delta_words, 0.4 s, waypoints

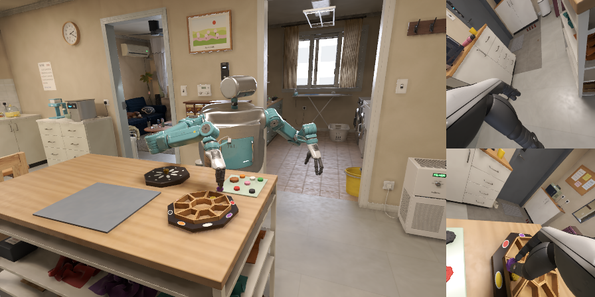R -29 408 895, -1 100 2, 22 2 -98, 2, tips 15 35 125, 16 59 126, 7 45 63. L 490 521 1322, -6 98 18, -28 -19 94, 96, tips 15 12 123, 21 -106 124, 4 -106 125. Base. Camera 1337, -1 28 96, 100 4 0

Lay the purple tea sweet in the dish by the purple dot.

R left 6 down 2 near 89 tipnear 1 ccw 12 close 2t501510497i502491497m500500500 L right 0 B500500500
